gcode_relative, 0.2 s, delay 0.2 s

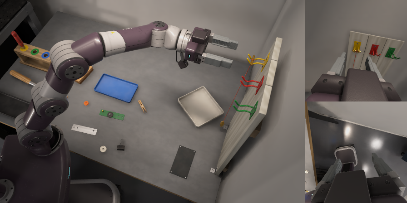R 414 -268 221, 0 0 -100, 0 -100 0, 94. L 701 303 503, 92 -40 0, -40 -92 -1, 62. Base. Camera 488 -171 1081, -2 49 -87, 100 -2 -4

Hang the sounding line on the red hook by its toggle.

T1 G91 G1 X0.3 Y0.0 Z-0.1
T2 G91 G1 X19.6 Y-8.8 Z0.0 A0.0 B0.1 C0.2 S62.0
